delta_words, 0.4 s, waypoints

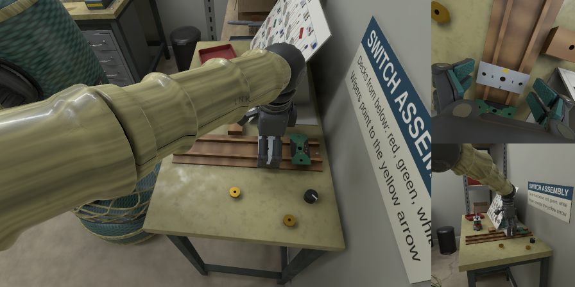R 91 492 351, 0 100 0, 12 0 99, 108. Camera 521, -7 80 60, 100 8 0

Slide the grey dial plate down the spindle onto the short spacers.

R left 1 down 10 tipaway 0
